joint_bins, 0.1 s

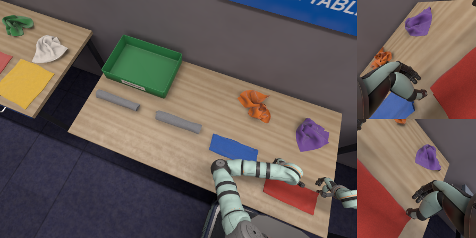R joints 110 53 -124 124 71 -57 124, 412 -144 67, -27 -1 -96, 96 1 -27, 26, tips 13 20 104, 18 59 106, 3 58 105. L joints 51 35 -51 118 83 -127 118, 416 79 69, -27 -1 -96, -96 -1 27, 26, tips 13 -20 105, 18 -59 105, 3 -58 105. Torso joints 244. Base. Camera 128 501 1122, 32 13 -94, 38 -92 0

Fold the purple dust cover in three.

130 130 129 134 122 121 137 82 128 128 128 128 128 128 128 128 128 129 129 127 134 126 125 133 84 128 128 128 128 128 128 128 128 128 128 128 128 128
